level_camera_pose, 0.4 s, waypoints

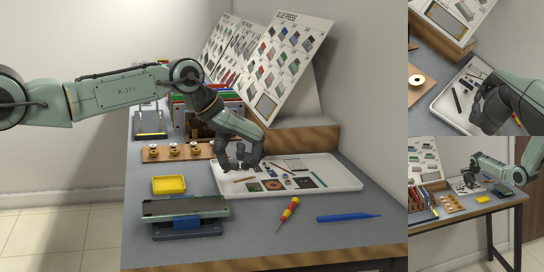R 84 407 859, 3 100 0, 99 -3 13, 0, tips 22 44 128, 25 67 131, 8 54 76, -13 51 68. Base. Camera 425, 0 35 94, 100 0 0
R521602465503600500599497513000t500500500i500500500m500500500r500500500 B500500500

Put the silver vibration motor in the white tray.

R521605465503600501599497513000
